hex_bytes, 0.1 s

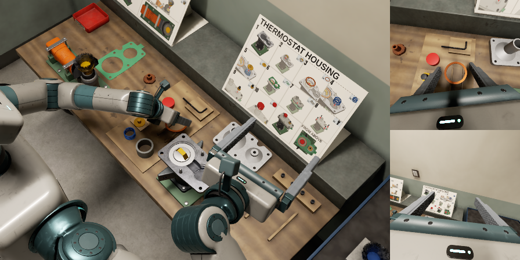R 162 751 446, 59 29 75, 79 0 -62, 128. L -63 1345 907, 37 84 39, 83 -11 -55, 90. Base. Camera 2234, 0 84 54, 100 0 0

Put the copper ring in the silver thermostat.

8008008008008008000007C27F583F8008008004C9800800800
